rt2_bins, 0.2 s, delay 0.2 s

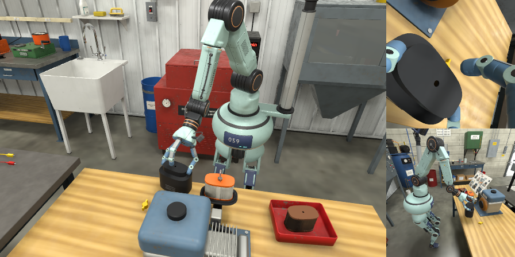R 485 -186 167, 76 -14 -63, 15 -91 39, 80, tips 0 -61 146, 19 10 142, -51 35 146. Base. Camera 1132 89 740, -82 -26 -51, -30 95 1

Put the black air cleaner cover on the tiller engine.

0 123 145 167 131 125 136 138 128 128 128 128 128 128 128 127 128 128 128 128
